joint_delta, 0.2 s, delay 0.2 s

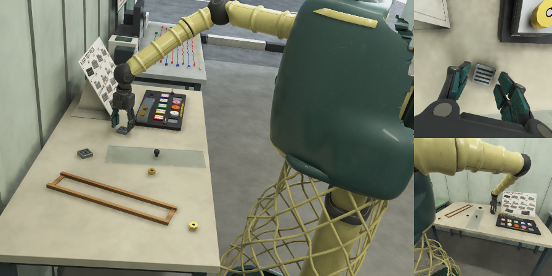R joints 91 15 54 76 -79 -56 -43, 827 -18 39, 0 -1 -100, -98 -18 0, 60. Torso joints 843. Base. Camera -65 1193 835, 33 -81 -48, -89 -44 13

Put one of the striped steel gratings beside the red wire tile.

R489496497491495507500500 T499 B500500500
